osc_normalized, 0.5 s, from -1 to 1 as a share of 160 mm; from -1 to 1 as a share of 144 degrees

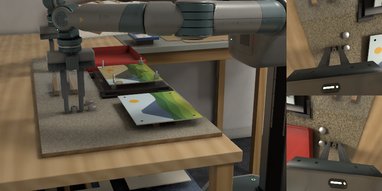R 774 -228 27, 0 0 -100, 100 0 0, 31. L 773 245 27, 0 0 -100, -100 0 0, 31. Base. Camera 882 1459 452, -24 -92 -31, -97 26 -1

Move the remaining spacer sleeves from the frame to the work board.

[-0.039, 0.015, 0.297, 0.000, 0.000, 0.000, 0.51, -0.038, -0.020, 0.298, 0.000, 0.000, 0.000, 0.51, 0.000, 0.000, 0.000]
